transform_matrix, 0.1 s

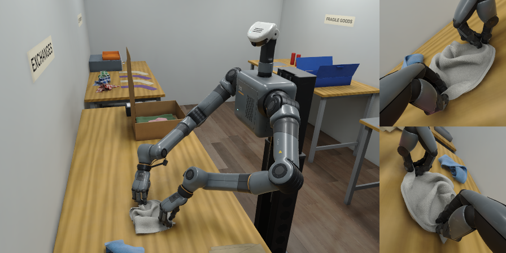R 620 88 18, 1 1 -100, 46 89 2, 0, tips 15 36 124, 24 50 125, 6 51 124, -13 47 121. L 530 231 18, 0 1 -100, -99 -14 0, 0, tips 19 -44 120, 25 -61 124, 6 -61 125, -13 -55 120. Base. Camera 691 1153 860, -23 -88 -41, -97 25 1
right matrix: -0.889 0.457 0.007 0.620 0.457 0.889 0.014 0.088 0.000 0.015 -1.000 0.018; gripper: 0.000; thumb: 0.015 0.036 0.124; index: 0.024 0.050 0.125; middle: 0.006 0.051 0.124; ring: -0.013 0.047 0.121
left matrix: 0.143 -0.990 0.004 0.530 -0.990 -0.143 0.006 0.231 -0.005 -0.005 -1.000 0.018; gripper: 0.000; thumb: 0.019 -0.044 0.120; index: 0.025 -0.061 0.124; middle: 0.006 -0.061 0.125; ring: -0.013 -0.055 0.120
base: 0.000 0.000 0.000

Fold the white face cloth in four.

right matrix: -0.873 0.488 0.005 0.620 0.488 0.873 0.009 0.086 0.000 0.011 -1.000 0.026; thumb: 0.022 0.072 0.106; index: 0.022 0.028 0.114; middle: 0.006 0.040 0.119; ring: -0.012 0.048 0.121
left matrix: 0.144 -0.990 -0.003 0.532 -0.990 -0.144 0.005 0.231 -0.005 0.003 -1.000 0.027; thumb: 0.021 -0.066 0.109; index: 0.023 -0.042 0.117; middle: 0.006 -0.050 0.120
